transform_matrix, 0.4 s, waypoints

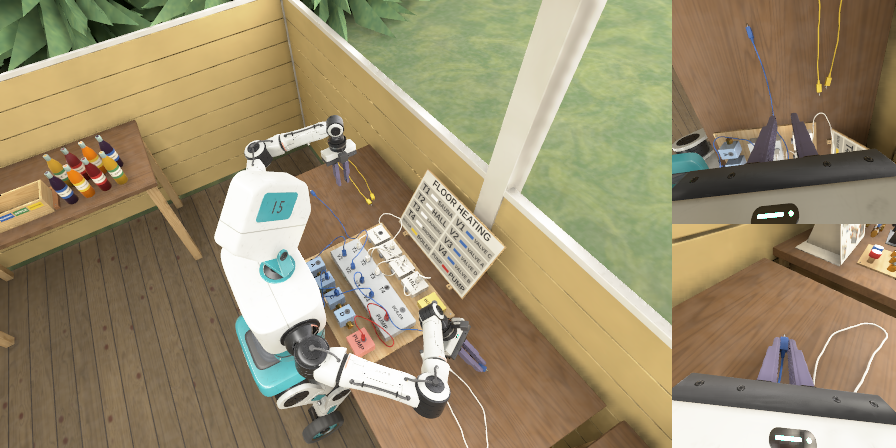R 534 -421 36, 36 -67 -66, -88 -47 0, 15. L 471 393 222, -2 -11 -99, 100 2 -2, 27. Base. Camera 28 -599 1383, 22 56 -80, 88 -46 -8
right matrix: 0.307 -0.882 0.358 0.534 -0.579 -0.471 -0.665 -0.421 0.755 -0.003 -0.655 0.036; gripper: 0.015
left matrix: -0.026 1.000 -0.016 0.471 0.994 0.024 -0.109 0.393 -0.108 -0.019 -0.994 0.222; gripper: 0.027
base: 0.000 0.000 0.000

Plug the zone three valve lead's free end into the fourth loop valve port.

right matrix: 0.462 -0.857 0.226 0.521 -0.669 -0.505 -0.546 -0.403 0.582 0.101 -0.807 0.126; gripper: 0.000
left matrix: -0.073 0.995 -0.072 0.432 0.901 0.097 0.422 0.448 0.427 -0.035 -0.904 0.152
base: 0.000 0.000 -0.001
